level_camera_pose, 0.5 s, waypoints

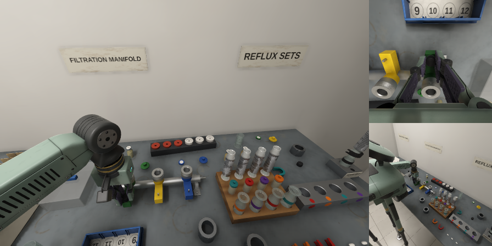R -184 431 240, 0 100 1, -99 0 -11, 18. Base. Camera 1353, 0 55 83, 100 0 0
R454608310500600501401500489018 B500500500

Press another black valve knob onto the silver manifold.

R454606310500600500401500488030
